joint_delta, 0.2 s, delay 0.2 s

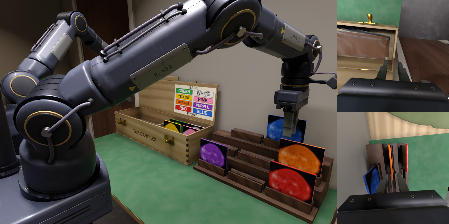R joints 32 50 28 53 -41 79 -97, 586 -440 198, 0 0 -100, -100 0 0, 26. L joints 3 42 -30 72 8 51 -28, 585 413 188, 21 0 -98, 0 100 0, 28. Torso joints 573. Base. Camera -38 -610 412, 66 71 -25, 73 -68 -3

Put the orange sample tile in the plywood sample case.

R524537490461497484459500 B500500500
